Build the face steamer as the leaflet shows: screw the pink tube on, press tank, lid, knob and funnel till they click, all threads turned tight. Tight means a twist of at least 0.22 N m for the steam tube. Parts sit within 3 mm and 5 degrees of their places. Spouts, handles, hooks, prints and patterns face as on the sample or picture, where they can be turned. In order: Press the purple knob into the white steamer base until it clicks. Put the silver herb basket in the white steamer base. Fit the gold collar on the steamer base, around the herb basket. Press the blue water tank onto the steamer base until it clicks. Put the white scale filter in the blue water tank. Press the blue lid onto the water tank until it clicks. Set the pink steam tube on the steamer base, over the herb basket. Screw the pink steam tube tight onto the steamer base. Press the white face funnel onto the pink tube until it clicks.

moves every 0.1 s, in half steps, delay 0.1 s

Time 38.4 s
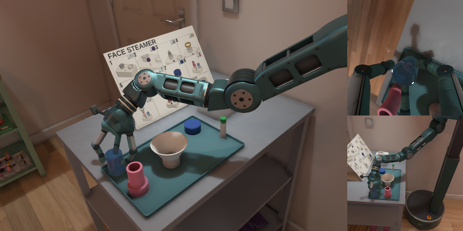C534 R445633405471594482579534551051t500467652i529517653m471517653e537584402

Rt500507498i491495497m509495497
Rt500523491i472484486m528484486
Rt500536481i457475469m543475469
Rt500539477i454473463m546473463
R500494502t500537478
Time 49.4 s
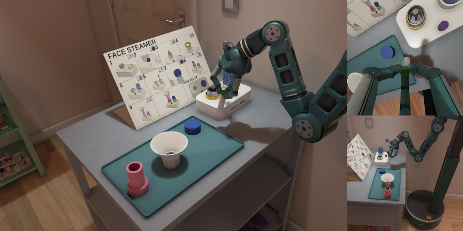C534 R534608454472594520591533474013t500485651i513507652m487507651e586613405

R524454599511510502500
R522456599503508495500
R523458601498508490500
R522462599486508485500
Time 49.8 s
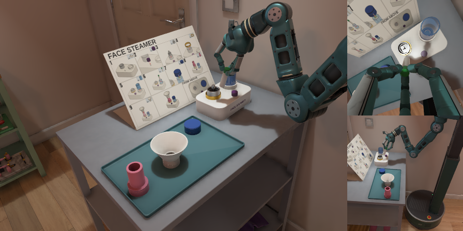C534 R540598476475594525590532469013t500485651i513507652m487507651e584605422

R522466598477506481500
R522470596473504479500
R520478590474504483500
R516494570483504489500
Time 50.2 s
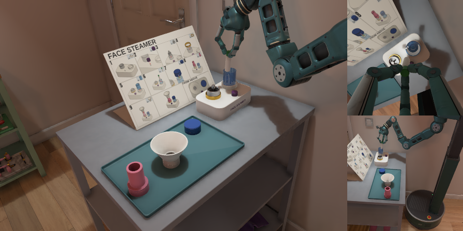C534 R545592496489599507591513462013t500485651i513507652m487507651e581586443

R510508545492502494500
R504510520
hold
hold
